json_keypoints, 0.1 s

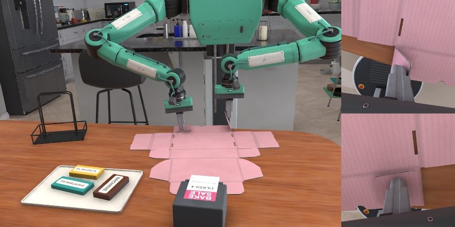R 412 -206 20, 1 9 -100, 0 -100 -9, 0. L 412 -12 71, 0 1 -100, -1 -100 -1, 0. Base. Camera 1712 -164 542, -94 -6 -33, -5 100 -5
{"right": {"points": [411.3, -217.7, 139.5, 412.3, -196.4, 20.9, 412.2, -216.3, 19.0]}, "left": {"points": [411.5, -12.9, 190.8, 411.9, -22.1, 70.8, 412.0, -2.1, 70.9]}, "base": [0.0, 0.0, 0.000]}

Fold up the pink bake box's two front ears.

{"right": {"points": [411.0, -216.4, 133.6, 412.0, -195.0, 15.1, 411.9, -214.9, 13.2]}, "left": {"points": [410.8, -26.3, 171.4, 411.4, -39.1, 51.7, 411.5, -19.1, 51.2]}, "base": [-0.1, 0.2, 0.000]}
